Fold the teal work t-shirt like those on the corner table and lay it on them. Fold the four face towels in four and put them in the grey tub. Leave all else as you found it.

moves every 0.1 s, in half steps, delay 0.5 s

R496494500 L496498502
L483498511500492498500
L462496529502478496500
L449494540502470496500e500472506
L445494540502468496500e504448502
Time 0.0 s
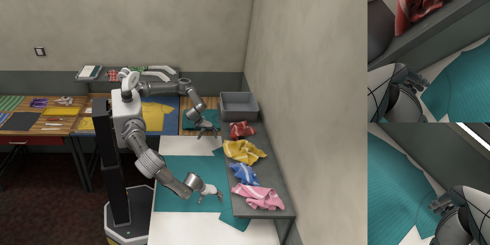C537 R536834504500600500597500523104t509490633i525612635m507613635r489613631e461720465 L540814619500600500403500477104t509510633i525388635m506387635r489387631e499759700

L445496540504468496500e506442496
L445496540504468496500e505444492
L447494544506468496500e505442490
L449490550508468495500e503440488
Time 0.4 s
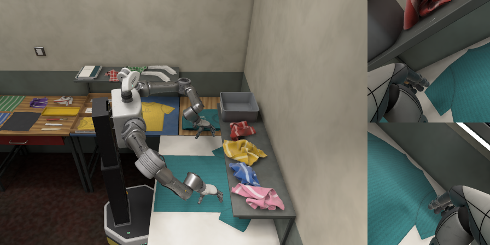C537 R536834504500600500597500523104t509490633i525612635m507613635r489613631e461720465 L535814623502600500405502467104t509510633i525388635m506387635r489387631e498759701

L454484553508468495500e499438490
L456482557510468495500e499436488
L456480561510468495500e495436488
L456480561510470495500e493436486
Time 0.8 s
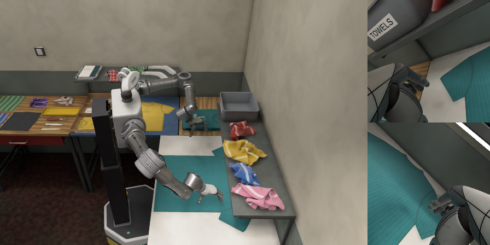C537 R536834504500600500597500523104t509490633i525612635m507613635r489613631e461720465 L524813632506600502416506446104t509510633i525388635m506387635r489387631e499748701

L456480561512470495500e491438489
L456480561512468495500e491440485
L458480561510468495500e487440485
L458480561510468495500e487440485
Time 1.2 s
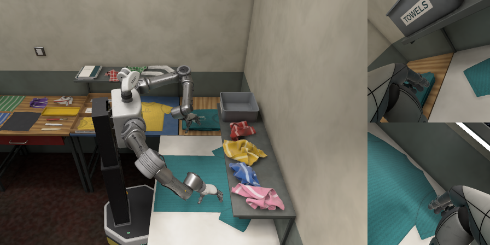C537 R536834504500600500597500523104t509490633i525612635m507613635r489613631e461720465 L515811644509599509431513429104t509510633i525388635m506387635r489387631e499735700

L467486546508476497500e489454487
L483492521e495478490
Le500496494
hold
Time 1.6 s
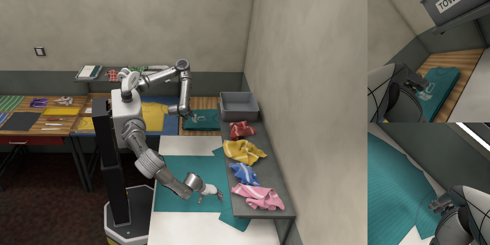C537 R536834504500600500597500523104t509490633i525612635m507613635r489613631e461721465 L506807657511598518450521416104t509510633i525388635m506387635r489387631e497722698

hold
hold
L496498502
L494498504
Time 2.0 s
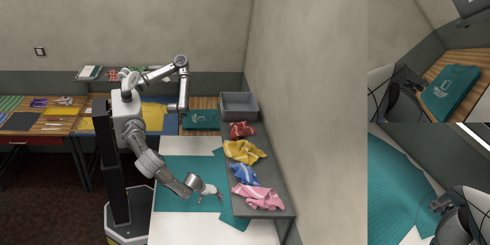C537 R536834504500600500597500523104t509490633i525612635m507613635r489613631e461721465 L501804665511597523462525411104t509510633i525388635m506387635r489387631e494712696

hold
hold
hold
B497496496
B490487486
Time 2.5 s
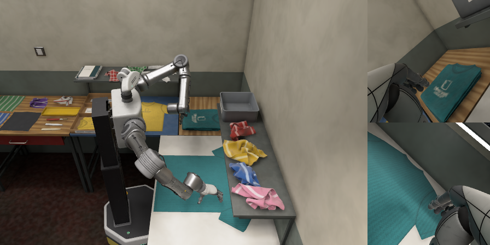C537 R536834504500600500597500523104t509490633i525612635m507613635r489613631e461720465 L501804665510597523462526411104t509510633i525388635m506387635r489387631e494712696

B480476473
B472466461
B466459453
B464457450
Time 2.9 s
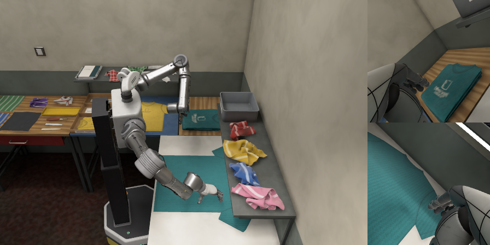C537 R536834504500600500597500522104t509490633i525612635m507613635r489613631e461720465 L501804665510597523462526411104t509510633i525388635m506387635r489387631e494712696

B465458452
B470464459
B477473469
B487484481
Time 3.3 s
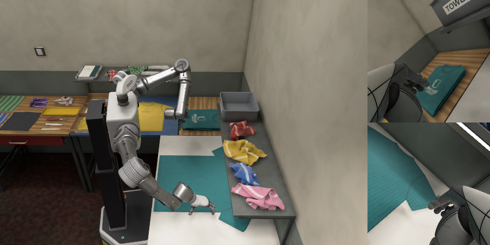C537 R519834479500600500599500513104t509490633i525612635m507613635r489613631e444721450 L500804643512597522453525415104t509510633i525388635m506387635r489387631e495712678

hold
L504502506500500500500
hold
hold
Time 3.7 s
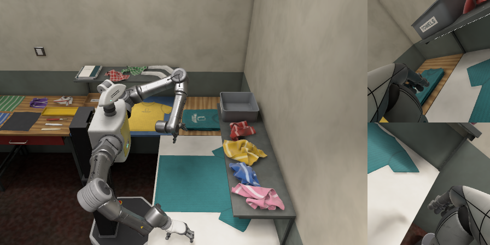C537 R490834444500600501600500500104t509490633i525612635m507613635r489613631e412720425 L493804608515597521443526422104t509510633i525388635m506387635r489387631e494712644

hold
hold
hold
hold
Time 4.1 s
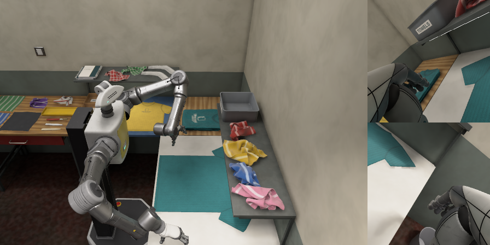C537 R487834440500600500600500498104t509490633i525612635m507613635r489613631e404720420 L493805605515597521441526423104t509510633i525388635m506387635r489387631e493712637

hold
hold
hold
L490504499496498502500
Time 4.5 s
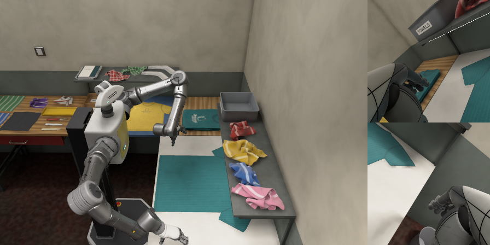C537 R486834439500600500600500498104t509490633i525612635m507613635r489613631e404721420 L492804604516596521441526424104t509510633i525388635m506387635r489387631e493712636

L480514499491492509500
L468526496483486517500e504520524
L455534491474480524500e503526536
L441538482466474531500e503534548
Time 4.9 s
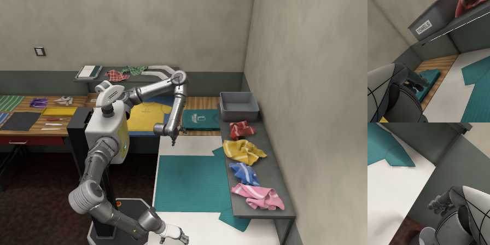C537 R486834440500600500600500498104t509490633i525612635m507613635r489613631e404720420 L492804604516597521441526423104t509510633i525388635m506387635r489387631e493712636

L428536473461464537500e502544562
L417532460453456543500e497554570
L414520446447446548500e492560583
L417502432444436552500e484566591
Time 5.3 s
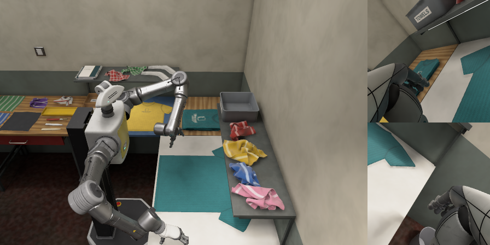C537 R486834440500600500600500498104t509490633i525612635m507613635r489613631e404720420 L487809603506599513445514417104t509510633i525388635m506387635r489387631e494715639

L432480421440424554500e473572600
L456456413438412559500e462576609
L490432415438402563500e448578612
L534416421440394564500e438578611
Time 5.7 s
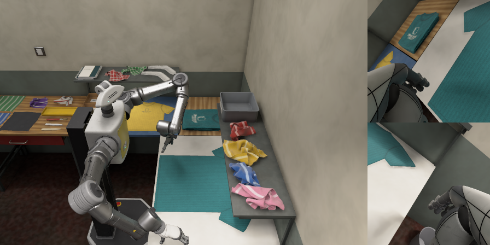C537 R486834440500600500600500498104t509490633i525612635m507613635r489613631e404721420 L470816594479596480473475407104t509510633i525388635m506387635r489387631e494724650

L585408430440392564500e435578597
L639410448440392560500e436576581
L688426487444386556500e433574573
L723456540452380554500e429572567
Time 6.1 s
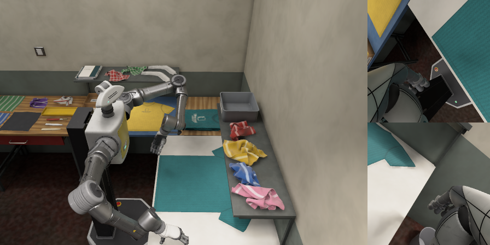C537 R486834440500600500600500498104t509490633i525612635m507613635r489613631e404721420 L457809574473565429543442431104t509510633i525388635m506387635r489387631e490738669

L740498603464374555500e422568566
L732548666476372556500e416564562
L702596720488370559500e414558556
L651638762498374562500e413548550
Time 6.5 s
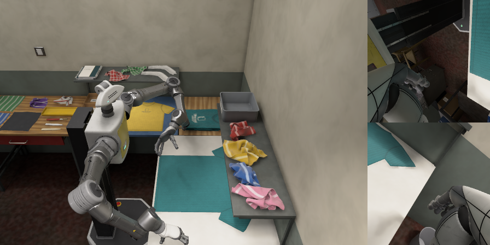C537 R486834440500600500600500498104t509490633i525612635m507613635r489613631e404721420 L481789559522528407592463511104t509510633i525388635m506387635r489387631e478752688

L583646759503390566500e421534544
L527582685494420557500e448512528
L493524599485448549500e471490518
L478498554483462543500e485480511
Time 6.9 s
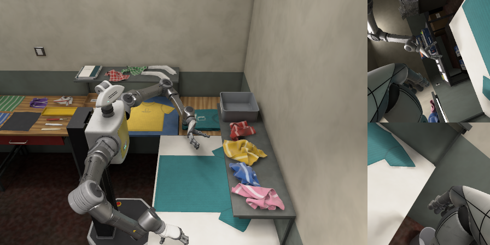C537 R486834440500600500600500498104t509490633i525612635m507613635r489613631e404721420 L534792585580535451550507586104t509510633i525388635m506387635r489387631e463763702

L468496550483468543500e477476516
L455498569485468543500e465468521
L445498578487470541500e458464523
L441494570489474537500e457462521
